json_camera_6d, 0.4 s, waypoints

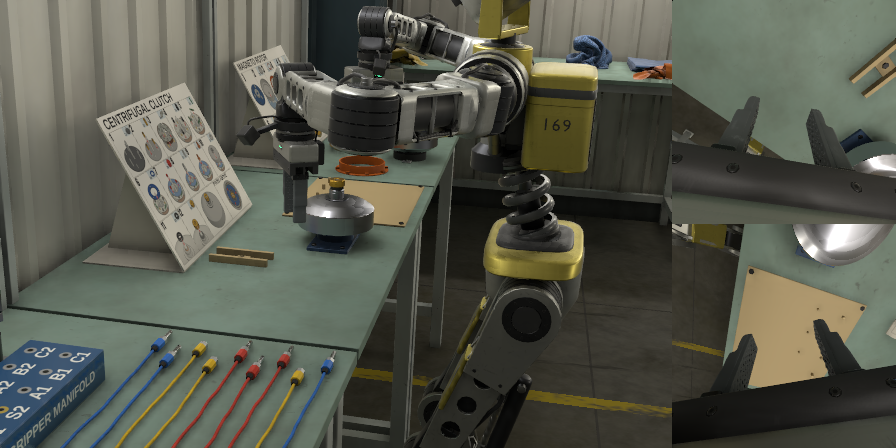R 74 -200 1802, -2 95 31, -95 7 -30, 60. L -68 -23 1442, -2 95 31, -30 -30 91, 50. Base. Camera 560, 3 -95 -31
{"right": {"position": [0.074, -0.200, 1.802], "rotation": [0.309, 0.298, -0.903, -0.951, 0.074, -0.301], "gripper": 0.060}, "left": {"position": [-0.068, -0.023, 1.442], "rotation": [-0.955, 0.069, -0.290, -0.297, -0.298, 0.907], "gripper": 0.050}, "base": [0.000, 0.000, 0.000]}

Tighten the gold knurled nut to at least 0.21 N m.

{"done": true}
